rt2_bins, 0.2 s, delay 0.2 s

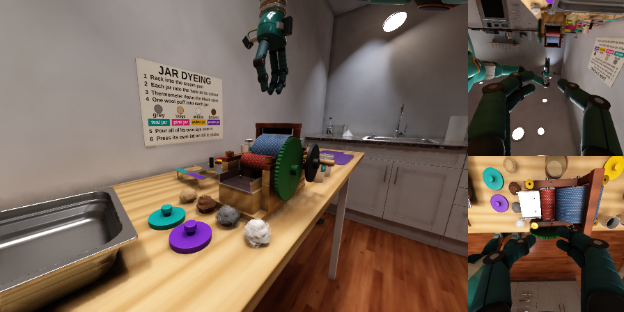R 414 -442 1174, 0 -1 -100, 7 -100 1, 32, tips 0 -25 145, 12 24 147, -12 24 147. L 421 101 1062, -4 -100 5, 100 -4 1, 35, tips 0 27 145, 12 -26 147, -12 -25 146. Base. Head -46 12. Camera 173 -67 1089, 68 -70 -20, -72 -70 0

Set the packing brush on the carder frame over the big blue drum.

1 128 128 128 128 128 128 190 128 128 128 128 128 128 128 128 128 128 128 128 128 128 128 182 128 128 128 128 128 128 128 128 128 128 128 128 128 128
